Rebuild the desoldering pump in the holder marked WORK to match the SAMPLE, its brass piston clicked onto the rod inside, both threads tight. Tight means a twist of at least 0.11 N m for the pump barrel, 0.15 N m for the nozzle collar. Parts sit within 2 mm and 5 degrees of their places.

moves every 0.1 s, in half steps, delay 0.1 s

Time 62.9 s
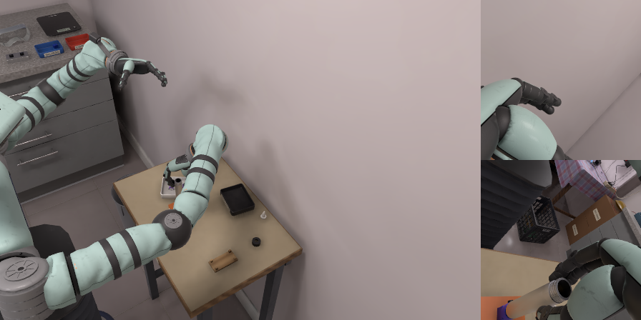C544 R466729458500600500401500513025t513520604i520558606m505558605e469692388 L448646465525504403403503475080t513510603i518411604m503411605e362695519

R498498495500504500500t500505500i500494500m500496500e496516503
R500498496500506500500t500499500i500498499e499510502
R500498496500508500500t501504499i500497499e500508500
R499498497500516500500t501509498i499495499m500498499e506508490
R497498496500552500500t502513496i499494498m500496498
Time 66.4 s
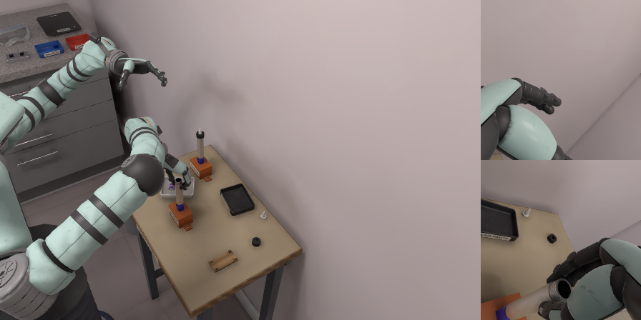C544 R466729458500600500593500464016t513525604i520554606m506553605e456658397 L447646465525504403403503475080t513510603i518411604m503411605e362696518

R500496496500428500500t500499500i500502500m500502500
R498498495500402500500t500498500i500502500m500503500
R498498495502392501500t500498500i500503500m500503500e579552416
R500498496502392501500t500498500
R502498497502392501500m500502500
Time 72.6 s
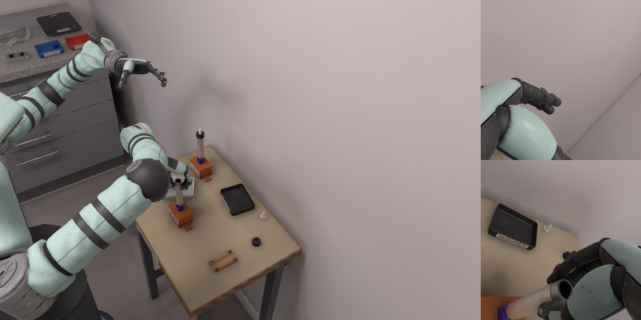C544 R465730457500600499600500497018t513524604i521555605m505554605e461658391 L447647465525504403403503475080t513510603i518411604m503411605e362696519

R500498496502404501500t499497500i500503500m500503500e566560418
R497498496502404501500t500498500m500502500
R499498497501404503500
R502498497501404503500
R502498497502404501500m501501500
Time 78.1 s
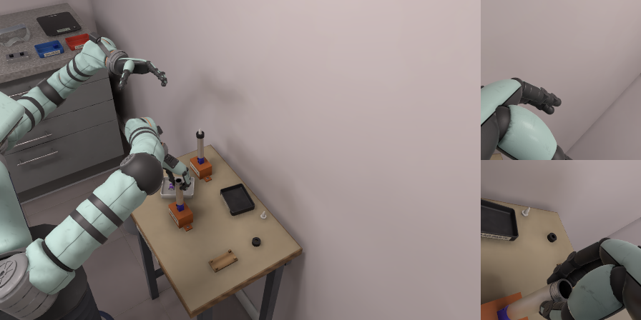C544 R466730458500600500592500460015t512526604i520553605m505553604e455658398 L448646465525504403403503475080t513510603i518411604m503411605e362695519

R499496497500478500500t501500500i500499500m500499500e509496489
R497496496500448500500t500499500i500501500m500501500
R498496495500420500500t500499500i500502500m500502500e552506444
R500498496502408501500t499498500i500502500m500503500
R500498496501404503500i500502500e572550421
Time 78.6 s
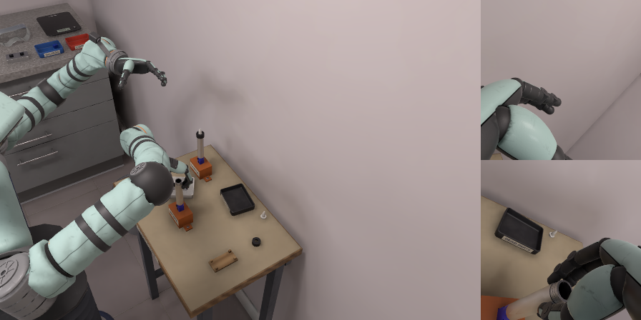C544 R465730458500600500599500515019t513524604i520556605m505556605e465659387 L447646465525504403403503475080t513510603i518411604m503411605e362695519

R500498496499402502500
R500500496502404501500t500498500
R499500497502404501500i500501500m500501500
R499498497502404501500
R500498496501404503500
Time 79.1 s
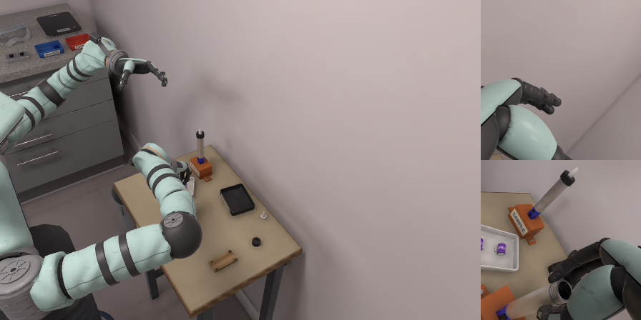C544 R465730457501600499546501589023t512521604i520557605m505557605e478674367 L448646465525504403403503475080t513510603i518411604m503411605e362696519

R502498497501404503500
R501498498501402503500
R500498500501404503500
R499496502501404503500
R498496499501404503500
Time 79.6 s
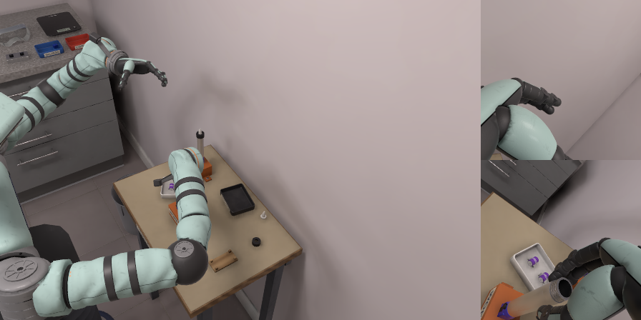C544 R466729457501600499457501590024t512521604i520558605m505558605e480686365 L448646465525504403403503475080t513510603i518411604m503411605e362695519

R498498499501404503500
R497498501501402503500
R496496500500402500500
R497496498500410500500e450508594
R497498498500446500500
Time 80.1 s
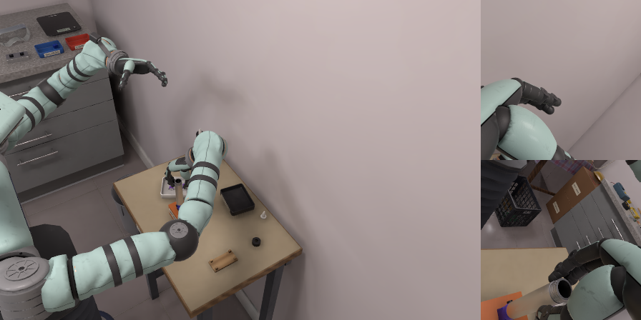C544 R466729457500600501404500528024t512521604i520558605m505558605e474691380 L448646465525504403403503475080t513510603i518411604m503411605e362695519

R497498498498482499500
hold
hold
hold
hold
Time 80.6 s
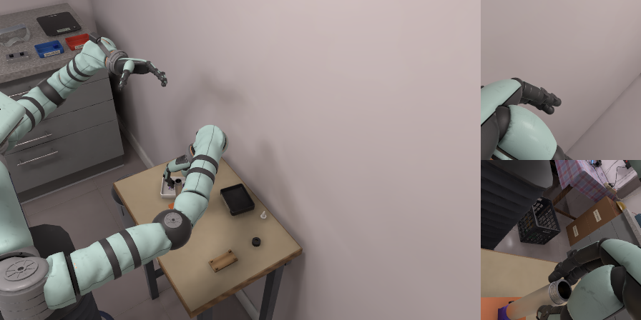C544 R466729457500600500401500513024t512521604i520558605m505558605e470692388 L448646465525504403403503475080t513510603i518411604m503411605e362696519

R499498497
hold
hold
R497498496t500503500i500497500m500498500e495510504
R497498496500502500500t500505500i500495500m500496500e496514503
R497498496500504500500e497512501
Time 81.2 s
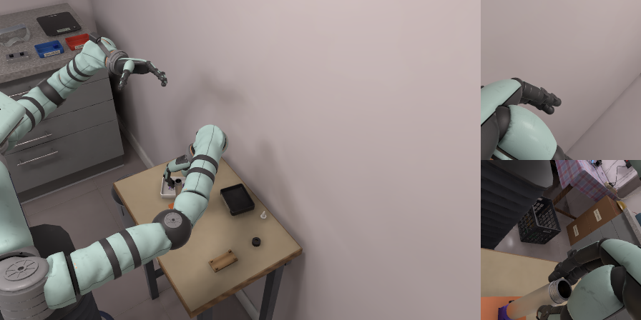C544 R466730458500600500401500513021t512522604i520556605m505557605e469693388 L447646465525504403403503475080t513510603i518411604m503411605e362696519

R500498496500504500500t500504500i500495500m500496500e497510501
R500498496500508500500t501500500i500499500m500498501
R499498497501518498500t501505499i499497499m500499500
R497498496500552500500t501511497i499495498m500497498
R498498495500588500500t501514496i499494498m500496497
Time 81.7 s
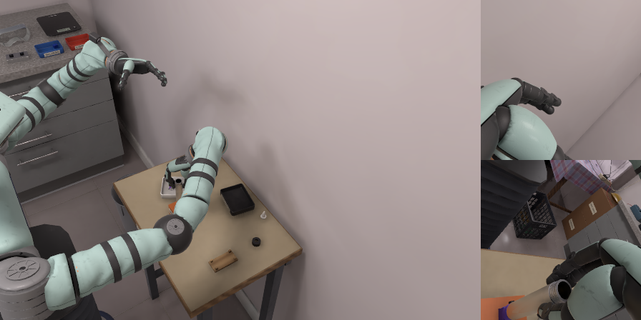C544 R466730458500600500402500522017t512524605i520554606m505554606e471695386 L447646465525504403403503475080t513510603i518411604m503411605e362696519

R501498494500604500500t502513496i499494498m500495498
R498498495502606501500t503513496i498493498m500494498
R497496496503608499500
R497498498503608499500
R497498498502606501500e508468477
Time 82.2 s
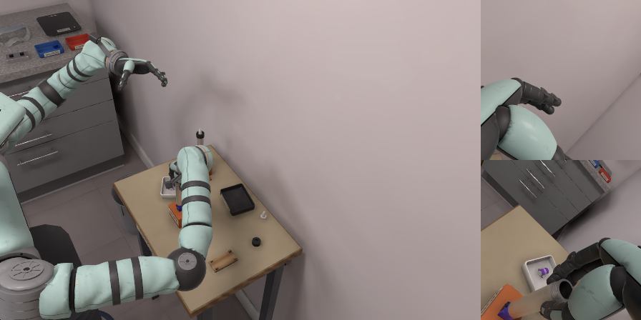C544 R466730457501600499461501592014t511526604i520553605m505554605e479696365 L448646465525504403403503475080t513510603i518411604m503411605e362696519

R497498496502606501500
R498498499501608498500
R498498499501608498500
R498496499501606498500
R498496499499608497500
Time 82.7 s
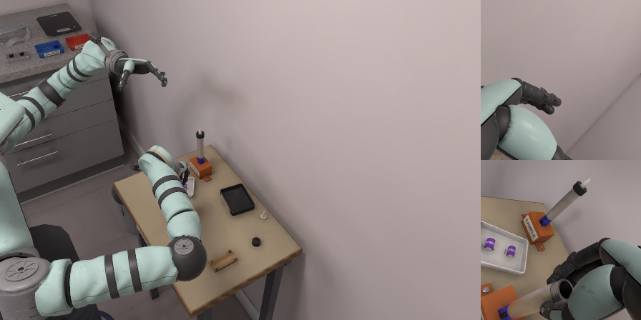C544 R466730457499600500558501581014t512526604i520553605m505553605e479685368 L448646465525504403403503475080t513510603i518411604m503411605e362696519

R498498499498608499500e451432592
R498496499499608497500
R499496497497608496500
R499496497497600498500e418436582
R499494497498562499500e439452553
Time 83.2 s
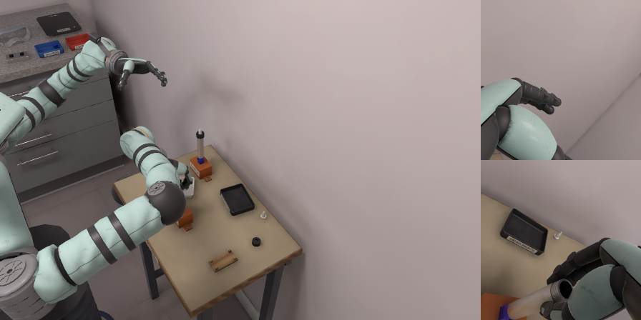C544 R465730457499600500600501491014t511526604i520553605m505553605e466668390 L447646465525504403403503475080t513510603i518411604m503411605e362696519

R499494497501522498500t506512496
hold
Rt508512496m499493497
R500496496t506510498i499496499m499494498
Rt502503500i500499500m500498500
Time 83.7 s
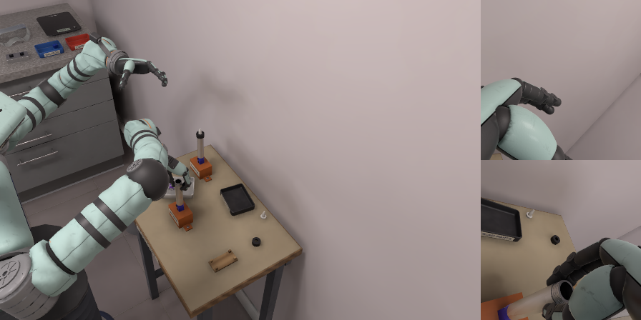C544 R466730458500600500593500464014t509526604i520552605m505554605e458661397 L448646465525504403403503475080t513510603i518411604m503411605e362696519

Rt499500500i500501500m501501500e494494503
Rt500499500i500501500m501502500
Rt500499500i500502500m500502500
Rt500498500i500502500m500503500
Rt500497500i500504500m500503500
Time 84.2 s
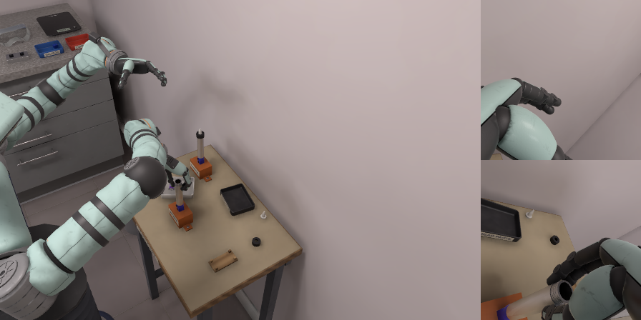C544 R465730457500600500593500464018t508524604i520554605m506556605e457660397 L447646465525504403403503475080t513510603i518411604m503411605e362695519

R499496497
Rt502498500
Rt503498500i500502500
Rt503499500
Rt503499500
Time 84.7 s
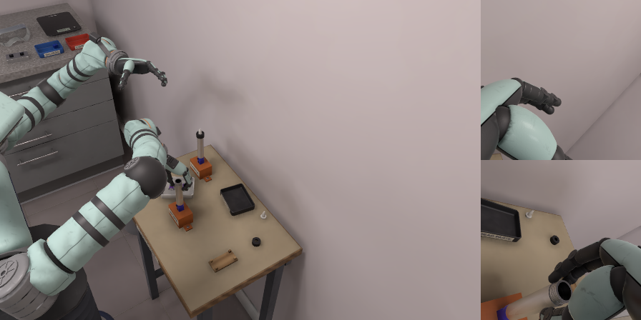C544 R466730457500600500593500464025t510521604i520558605m506559605e457660397 L447646465525504403403503475080t513510603i518411604m503411605e362695519

R499494497e491492504
R504474497e486474501
R511454497503498499500e490464490
R532442492507492499500
R557446488510488499500
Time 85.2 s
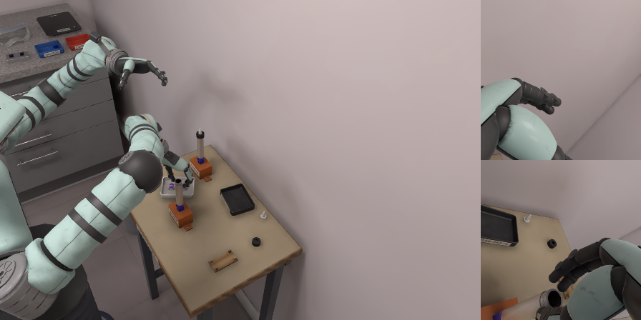C544 R467725458500600501594500465026t512520604i520559605m506559605e455654396 L448646465525504403403503475080t513510603i518411604m503411605e362695519

R580454487513484498500
R589470488514484499500
R594484488517484498500
R594494488517482498500
R592508487517482498500e550552448
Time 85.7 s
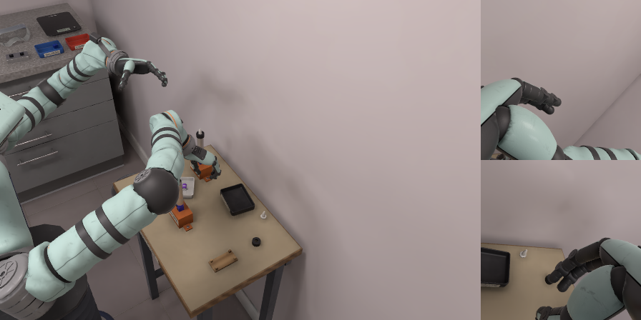C544 R489715455500599513598503479026t512520604i520559605m506559605e466654381 L448647465525504403403503475080t513510603i518411604m503411605e362696519

R590520486517482498500e543560451
R585538488517482498500
R578552488518484496500
R575560489518484496500
R572560490517482498500
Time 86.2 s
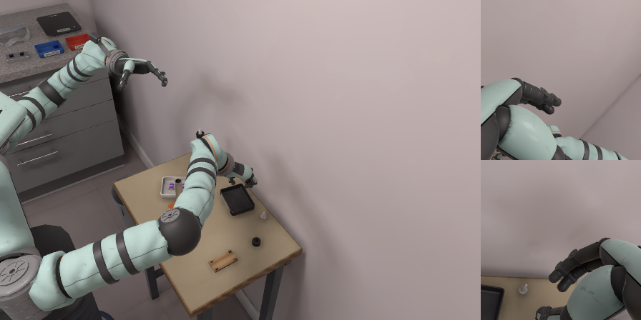C544 R513723453498596528600503496026t512520604i520559605m506559605e477669368 L448646465525504403403503475080t513510603i518411604m503411605e362696519

R567560491515484497500
R562554491515486497500
R550544493513488498500
R535532494510492499500
R515516497507496499500
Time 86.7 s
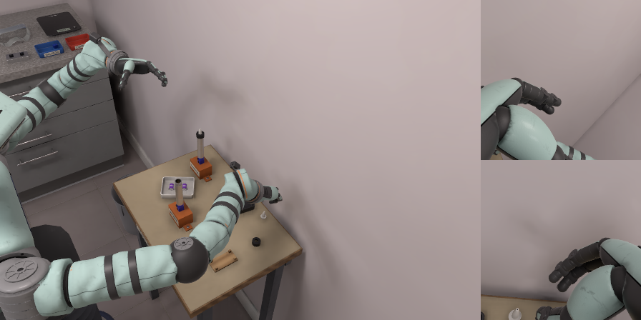C544 R532739451495592539599501511026t512520604i520559605m506559605e480684363 L448646465525505403403503475080t513510603i518411604m503411605e362696519

R503502499
hold
hold
hold
hold
R497496498
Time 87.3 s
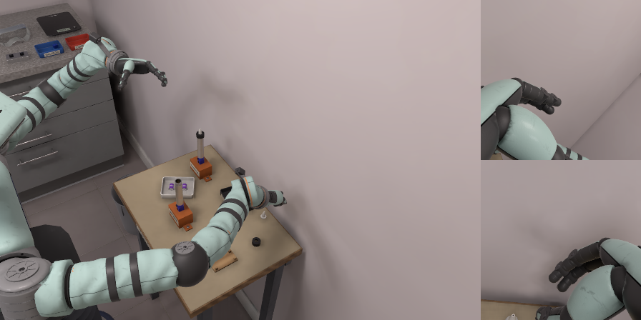C544 R534741451494591542599500513026t512520604i520559605m506559605e480687363 L448646465525504403403503475080t513510603i518411604m503411605e362696519

R496496500
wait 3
Rt500499500i499502500
Rt500493502i499509502m499493495
Rt500482502i497519502m498482481
Rt500475500i496525499m499479466
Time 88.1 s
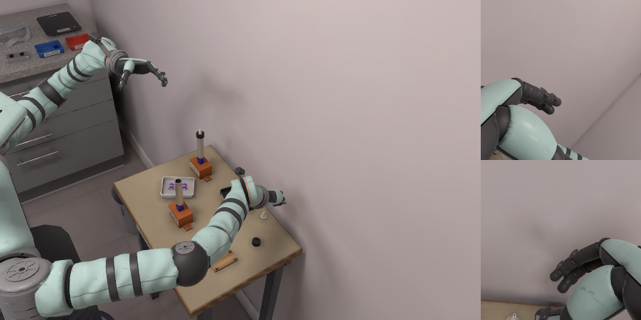C544 R534741451494591542599500513031t512516605i519565607m505554602e480687364 L448646465525504403403503475080t513510603i518411604m503411605e362696519

Rt500477497i495520496m502486467
Ri495511497
Rm500500490
Rm500500496
Rt501499500m500500497
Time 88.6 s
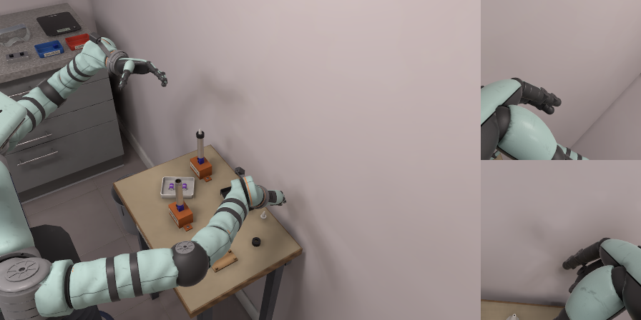C544 R534741451494591542599500513060t512490603i513588604m505537564e480687364 L448646465525504403403503475080t513510603i518411604m503411605e362696519

hold
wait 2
R497504501t500505501i500490501
R495510504t500511501i500484501
R495512504t500511501i500485501
R497512505t500513500i500487500
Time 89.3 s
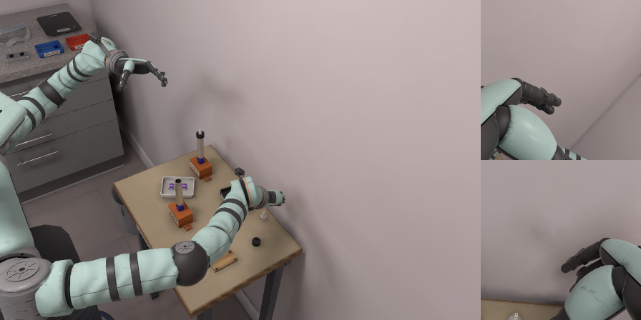C544 R534742452494591542599500513051t513494604i513579605m505536562e480688364 L448646465525504403403503475080t513510603i518411604m503411605e362696519

R497512505t500512500i500487500
R497510505t500512500i500488500
R497510505t500511500i500495500
R494512506t500510500i500495500
R495512504t500502500i500499500
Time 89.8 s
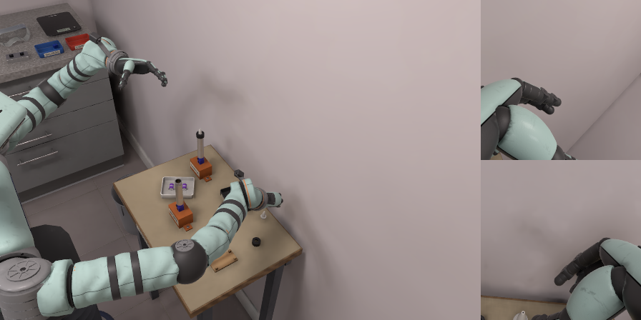C544 R534746454494591542599500513024t513512605i513561605m505536562e479691367 L448646465525504403403503475080t513510603i518411604m503411605e362696519

R498512503t500501499i501493499m500500499e492508518
R497512505t500501500i500498500m500501500
R495510504t500504500
R495512504m500500501
R497510505i500497500
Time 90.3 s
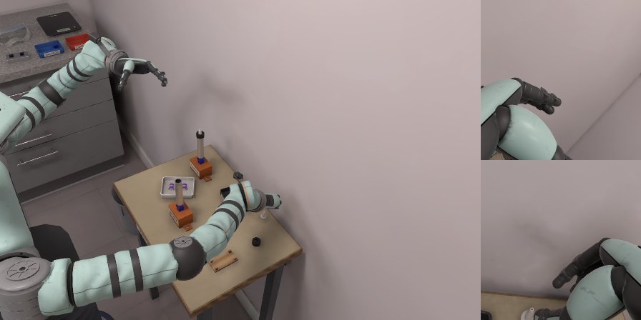C544 R533751456494591542599500513017t513517604i513557605m505537562e478693370 L448646465525504403403503475080t513510603i518411604m503411605e362696519

R497512505t500507498i501492498m500500498
R495512504t500502500i500498500m500500499
R495510504i499503500m499500500
R495510504t499498501i499505501m500500501
R496512503
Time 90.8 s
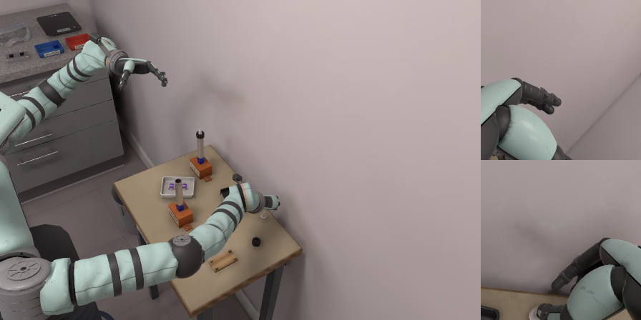C544 R533755459494591542599500513012t513522604i513555605m505537562e476696374 L448646465525504403403503475080t513510603i518411604m503411605e362696519

R496512503
R497512501
R497514501
R497514498
R497512498
